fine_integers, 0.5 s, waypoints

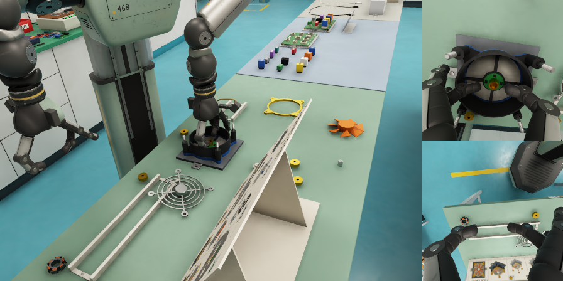R 368 -385 165, -1 0 -100, -41 91 1, 48, tips 0 -34 129, 23 103 129, 0 32 131, -23 99 132. L 380 19 35, 2 1 -100, 47 -88 0, 38, tips 0 29 129, 23 -82 143, 0 -26 131, -23 -83 143. Base. Camera 1059 -462 573, -68 49 -54, 62 78 -8
36788,-38523,16466,6507,-30659,-60,4807,0,-3388,12925,2303,10251,12899,0,3189,13077,-2303,9899,13234,37997,1889,3476,-30461,-7600,-376,3816,0,2937,12886,2303,-8198,14326,0,-2649,13099,-2303,-8330,14265,0,0,0

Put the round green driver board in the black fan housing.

36913,-38621,16378,6574,-30643,-65,4877,0,-3417,12886,2303,10316,12943,0,3280,13052,-2303,10316,12820,37989,1973,3906,-30454,-7655,-384,6385,0,3904,13053,2303,-8176,14339,0,-4297,13323,-2303,-8377,14244,12,16,6
